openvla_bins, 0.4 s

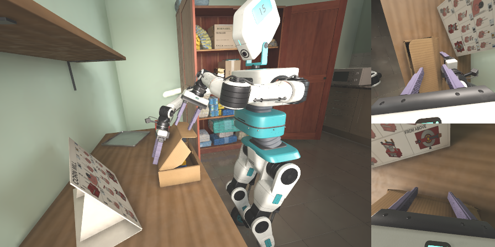R -167 189 900, -24 97 6, -24 -12 96, 100. L -13 8 841, -41 89 19, -89 -35 -29, 63. Base. Camera 1296, -6 -95 -30

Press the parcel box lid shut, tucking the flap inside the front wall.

128 128 128 128 128 128 199 135 153 137 128 128 128 125 128 128 128
